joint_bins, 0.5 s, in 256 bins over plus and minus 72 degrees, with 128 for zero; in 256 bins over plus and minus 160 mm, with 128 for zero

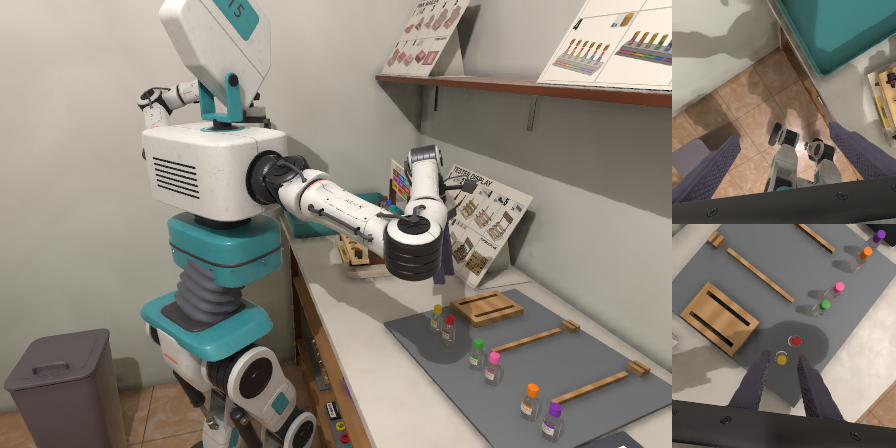R joints 123 105 -111 132 -102 109 -66, 269 -485 963, 1 -24 -97, -100 -3 -1, 39. L joints 129 60 -97 116 -61 105 -91, 351 266 1116, 0 0 -100, 51 -86 0, 128. Torso joints 358. Base. Camera -528 -824 1407, 72 59 -36, 63 -78 -1

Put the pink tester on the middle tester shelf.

95 156 148 112 116 104 87 79 128 128 128 128 128 128 128 255 130 128 128 128
